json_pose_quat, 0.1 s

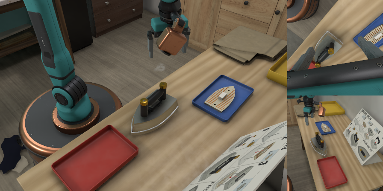R 537 185 202, 0 0 -100, 51 86 0, 110. Camera 1006 -390 668, -53 51 -68, 70 71 -1
{"arm": {"position": [0.537, 0.185, 0.202], "rotation": [0.002, -0.264, -0.964, -0.002], "gripper": 0.110}}

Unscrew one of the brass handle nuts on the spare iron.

{"arm": {"position": [0.551, 0.155, 0.197], "rotation": [0.002, -0.520, -0.854, -0.002]}}
